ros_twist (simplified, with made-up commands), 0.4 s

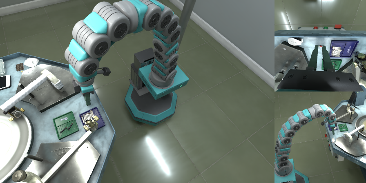R 160 -513 772, -1 -16 -99, 100 -8 0, 14. Camera 516 -500 1354, -44 29 -85, 48 87 5

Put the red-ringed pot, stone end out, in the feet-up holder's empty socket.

twist: {linear: {x: -0.017, y: 0.000, z: -0.001}, angular: {x: 0.00, y: -0.01, z: -1.82}}
gripper: {position: 0.014}
